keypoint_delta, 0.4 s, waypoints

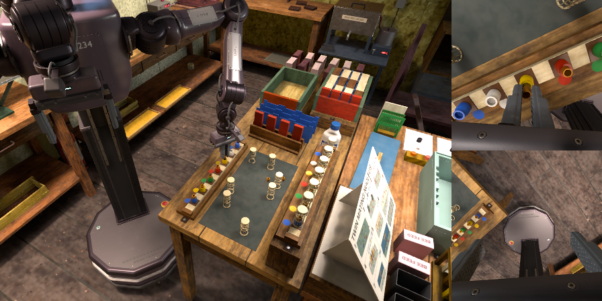R -286 369 464, 0 100 0, -90 0 -43, 110. L 10 785 834, 0 100 0, -85 0 -52, 11. Base. Camera 864, 1 68 74, 100 -2 0

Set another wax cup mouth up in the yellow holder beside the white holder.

R500500500 L500508500505500502497500497 B500500500
